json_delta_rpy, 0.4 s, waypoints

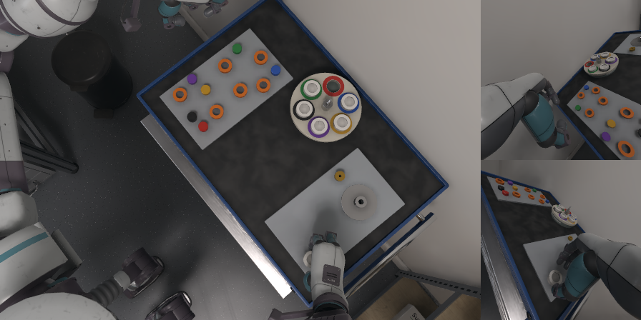R 573 -184 62, 0 0 -100, 84 55 0, 47, tips 21 25 153, 34 92 155, 9 91 155. L 698 391 194, 1 0 -100, -94 35 -1, 24, tips 24 -27 133, 25 -89 135, 8 -54 93. Base. Camera 486 -25 1042, 10 13 -99, 77 -63 0

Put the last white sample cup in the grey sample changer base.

{"right": {"position": {"x": 0.4, "y": 0.6, "z": -25.7}, "rotation": {"roll": -0.1, "pitch": 0.1, "yaw": 0.5}, "thumb": {"thumb_x": 0.1, "thumb_y": -0.3, "thumb_z": 0.0}}, "left": {"position": {"x": 0.0, "y": -0.1, "z": -0.1}, "thumb": {"thumb_x": -0.1, "thumb_y": 0.1, "thumb_z": -0.1}, "index": {"index_x": -0.3, "index_y": 0.2, "index_z": 0.3}, "middle": {"middle_x": 0.5, "middle_y": 0.0, "middle_z": 0.1}}, "base": {"forward": 0.0, "left": 0.1, "turn_left": 0.0}}
